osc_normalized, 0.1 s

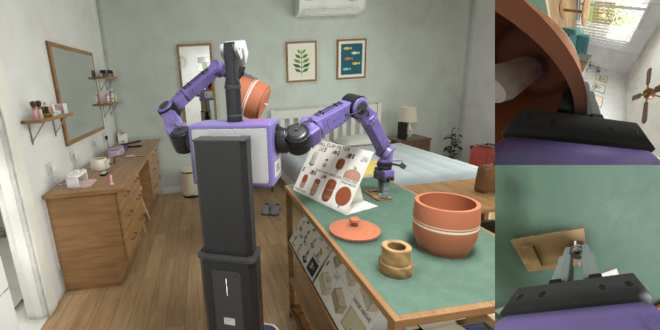R 442 -599 32, 0 0 -100, -90 -45 0, 20. L 468 22 595, 1 -94 -33, -1 -33 94, 14. Base. Camera -1206 -437 601, 92 29 -25, 29 -96 -6

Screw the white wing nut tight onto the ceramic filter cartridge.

[0.014, 0.010, 0.085, 0.039, -0.003, 0.001, 1.00, 0.000, 0.000, 0.000, 0.000, 0.000, 0.000, 1.00, 0.000, 0.000, 0.000]
